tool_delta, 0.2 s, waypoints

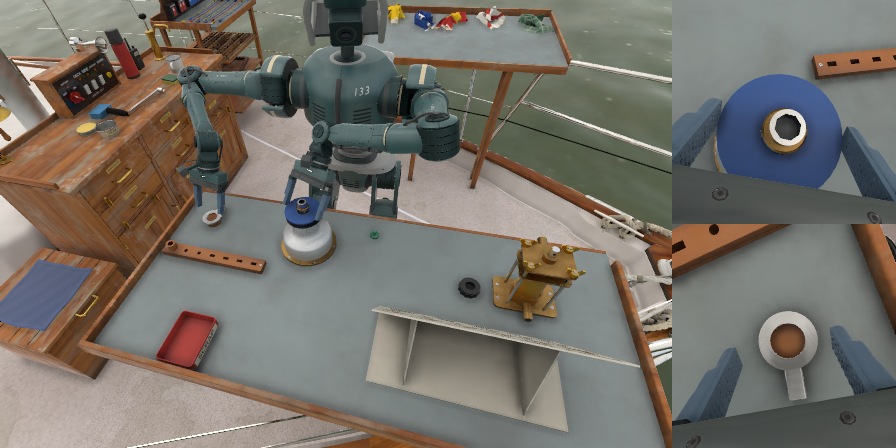R -446 768 778, -17 91 -38, -91 0 41, 77. L -128 676 665, -37 77 -53, -82 1 58, 103. Base. Camera 1724, -4 75 66, 100 5 0

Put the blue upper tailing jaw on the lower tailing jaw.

R502502522498500504500 L500500500500500500492 B500500500
